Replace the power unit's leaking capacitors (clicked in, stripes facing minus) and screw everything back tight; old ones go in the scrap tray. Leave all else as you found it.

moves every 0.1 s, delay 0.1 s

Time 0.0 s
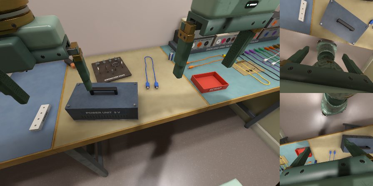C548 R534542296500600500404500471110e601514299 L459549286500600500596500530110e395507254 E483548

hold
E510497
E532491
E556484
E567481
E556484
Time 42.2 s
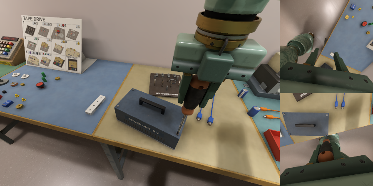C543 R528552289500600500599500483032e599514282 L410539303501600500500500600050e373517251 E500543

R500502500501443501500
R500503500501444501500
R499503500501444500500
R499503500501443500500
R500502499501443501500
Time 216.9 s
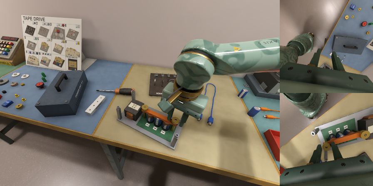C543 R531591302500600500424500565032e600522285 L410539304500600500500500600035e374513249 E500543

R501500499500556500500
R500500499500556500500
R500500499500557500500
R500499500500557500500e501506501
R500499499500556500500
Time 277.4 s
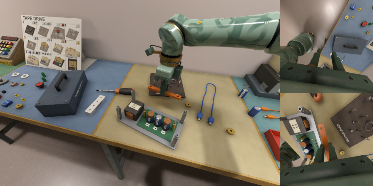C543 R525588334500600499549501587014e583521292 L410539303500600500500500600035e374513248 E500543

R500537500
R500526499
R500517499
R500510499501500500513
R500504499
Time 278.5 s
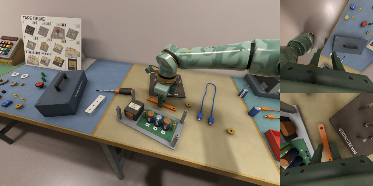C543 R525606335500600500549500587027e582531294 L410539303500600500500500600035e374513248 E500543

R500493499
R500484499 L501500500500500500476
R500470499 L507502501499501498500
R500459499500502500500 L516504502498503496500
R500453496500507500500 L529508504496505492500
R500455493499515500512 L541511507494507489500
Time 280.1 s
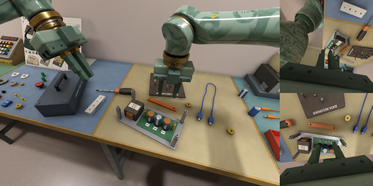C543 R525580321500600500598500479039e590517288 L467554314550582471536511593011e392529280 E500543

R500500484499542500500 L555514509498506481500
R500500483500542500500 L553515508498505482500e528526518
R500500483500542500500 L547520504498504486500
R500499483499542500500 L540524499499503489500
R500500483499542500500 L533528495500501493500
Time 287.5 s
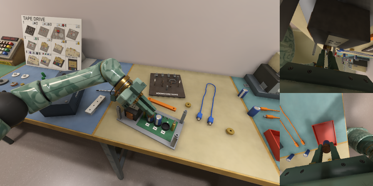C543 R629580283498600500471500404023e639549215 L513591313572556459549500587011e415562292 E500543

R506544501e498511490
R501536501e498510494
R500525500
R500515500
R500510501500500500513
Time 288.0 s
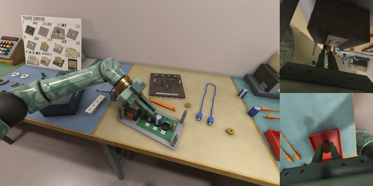C543 R634599282500600500470500405023e638553210 L513591313572556459549500587011e415562292 E500543

R500505501
hold
R500500500
hold
hold
R500493500 L499502500
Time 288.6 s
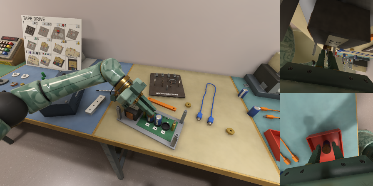C543 R634602282500600500470500405036e638554210 L513591313572556459549500587011e415562292 E500543

R500484500 L498496501
R499471500 L489492505
R497460500500500500504 L479490511
R486457503 L471493515
R472462507500499500500 L471496516
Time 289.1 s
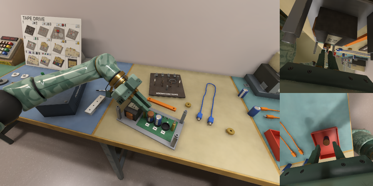C543 R633589282500600500470500405040e639551211 L507588316572557460549500587011e413560292 E500543

R459477510 L480502511
R451490512 L491506505
R448498512499499500500
R447500513 L499502500
R446500513500499501500
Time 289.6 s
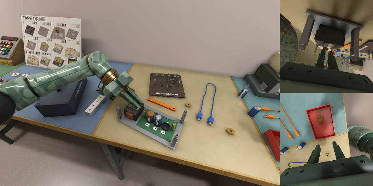C543 R613580287501600500471500404040e639544222 L500589320571557460549500587011e410558291 E500543

R446500513500499501500e494477536
R447500513e490475539 Le502497500
R447500513500499501500e486476542
R446500513e482479545
R446499514500499501500
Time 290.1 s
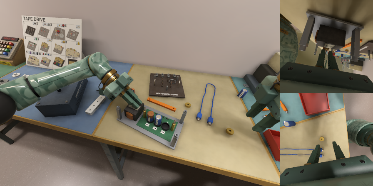C543 R582581295501600500473500404040e635532243 L500590320571557460549500587011e410558291 E500543

R446499513
R446500513501499501500
R446500514
R446500514500499501500
R446500513500498501500e458491540
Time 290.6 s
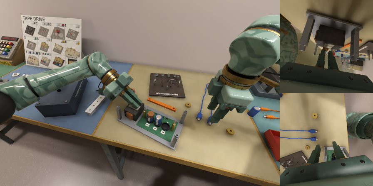C543 R555581302500600500475500403040e621524267 L500590320571557460549500587011e410558291 E500543

R446500514
R446499514
R446500514501499501500
R446500514
R448501513
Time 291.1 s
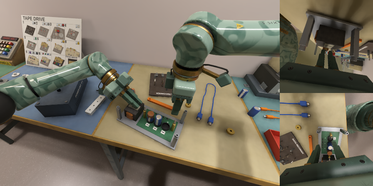C543 R527581309500600500477500403040e598521285 L500590320571557460549500587011e410558291 E500543

R458511510500499500500
R472520508
R486521505
R495515502
R499507500501500501500
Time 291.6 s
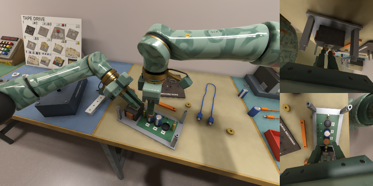C543 R511588313501600499478499402040e580525293 L500590320571557460549500587011e410558291 E500543

hold
hold
R501500499
hold
R500501499500500500496
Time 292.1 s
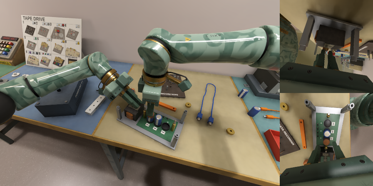C543 R511589313500600500478500402040e581526294 L500590320571557460549500587011e410558291 E500543

R500506500 L500501499
R500512500 L500503499
R500520499 L500504500
R500524499 L501504500
R501521499 L501504499
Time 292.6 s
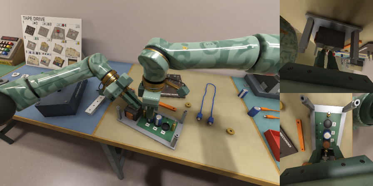C543 R511595313500600500478500402036e581529294 L500591320571557460549500587011e410559291 E500543

R500514500 L500504499
R500506500
R500502500
hold
R500500499500500500464
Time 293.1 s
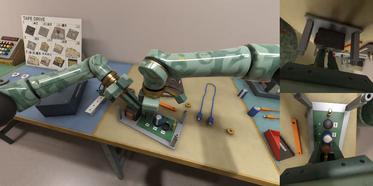C543 R511600313500600500478500402036e581533295 L500592320572557459549500587011e410560291 E500543

hold
R500499500
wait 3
R500497500 L500505500
R500495500 L500508500
R500493500
R500491500
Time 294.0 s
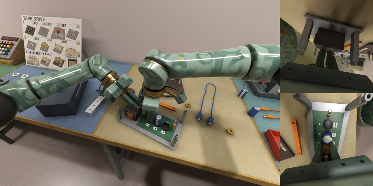C543 R511600313500600500478500402023e581533295 L500592320572556459549500587011e410560291 E500543

R500494500
R500496501
hold
R500499500
hold
hold
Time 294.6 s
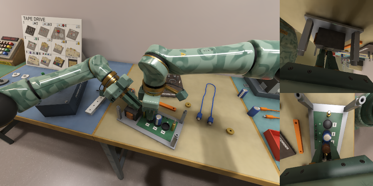C543 R511597313500600500478500402023e581532295 L500592320572556459549500587011e410560291 E500543

R500494500 L499503500
R500487500 L498496501
R500476500 L493484504
R502466499 L486471507
R510458496 L480461510
R520459493 L476457512
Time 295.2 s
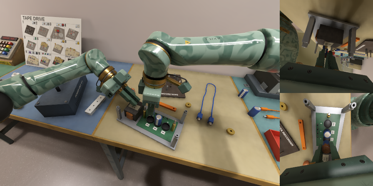C543 R511590313500600500478500402023e581526293 L498588321572557460549500587011e409556290 E500543

R535473490500501500500 L472456510501500503500
R547488488 L467459506501499506500
R553497486499501500500 L461466499501497510500
R554500486499502499500e547499472 L456473492502495514500
R553501486 L452479486502494518500
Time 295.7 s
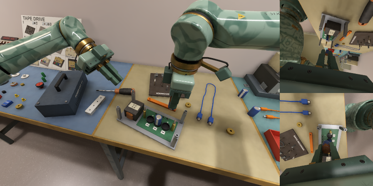C543 R530576308499600501477500403023e599520284 L480565325568563462547503588011e402542288 E500543

R553501486 L450481484503494519500
R554501486499501500500 L450483483503493520500
R554501486 L450484483504492520500
R553500485500501499500 L449483483505492520500
R553500486500501499500 L448483483505492519500
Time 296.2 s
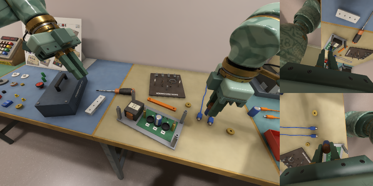C543 R558577301499600500475499403023e622523265 L455555318548584474532511594011e388528276 E500543

R554501486500502499500 L448483483505491519500
R554501486 L449483484506491519500
R554501486 L449481484506491519500
R553501487500501499500 L449481483507490518500
R553501487 L453483485507491516500
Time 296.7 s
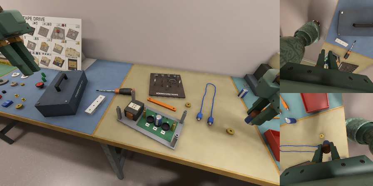C543 R585576294499600501473500404023e635532242 L428546309521597489513508599011e378518261 E500543

R554501487500501499500 L460486487506492514500
R554502487 L472490491504495511500
R552507487499502500500 L483494495502497507500
R543520490e500522475 L492497498
R533535493e499522478
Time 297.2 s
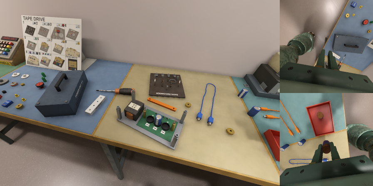C543 R613578288499600500471500404023e639543223 L411539304501600500500500600011e374514250 E500543

R518545496500500498500 L499500500500500501500
R507545498
R501537499 L500500499
R500525500
R500516500
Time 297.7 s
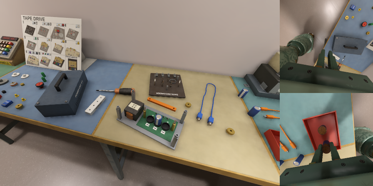C543 R622597285500600500470500405023e639550216 L410539303500600500500500600011e374513249 E500543

R500510500500500500513
R500504500
hold
R500500499
hold
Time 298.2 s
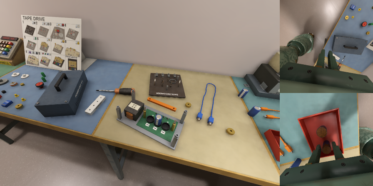C543 R622602285500600500470500404036e639551215 L410539303500600500500500600011e374513249 E500543

hold
hold
R500494500
R500486500
R499475501500502500500
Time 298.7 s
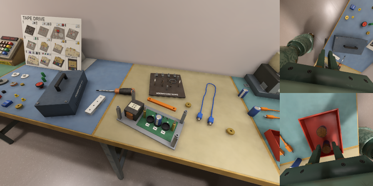C543 R622601285500600500470500405036e639551215 L410539303500600500500500600011e374513249 E500543

R499469506500505500509
R499472520500515500500
R498480535500526500500 L500500500
R496489545500533500500
R495495548500536500500
